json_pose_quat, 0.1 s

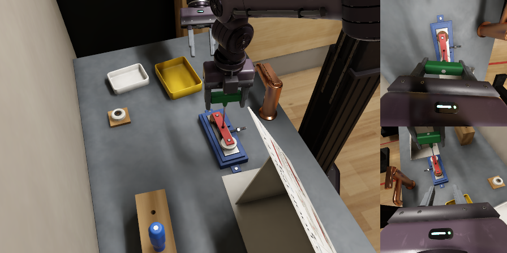R 405 -25 167, 12 74 -66, 99 -16 0, 45. L 399 167 155, 1 0 -100, -99 16 -1, 76. Base. Camera 612 704 774, -14 -61 -78, -97 24 -2
{"right": {"position": [0.405, -0.025, 0.167], "rotation": [0.267, -0.692, -0.592, -0.315], "gripper": 0.045}, "left": {"position": [0.399, 0.167, 0.155], "rotation": [0.004, -0.649, 0.761, -0.002], "gripper": 0.076}, "base": [0.000, 0.000, 0.000]}

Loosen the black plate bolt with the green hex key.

{"right": {"rotation": [0.267, -0.692, -0.592, -0.314]}, "left": {"position": [0.398, 0.168, 0.152], "rotation": [0.002, -0.814, 0.581, -0.003], "gripper": 0.066}, "base": [0.000, 0.000, -0.001]}
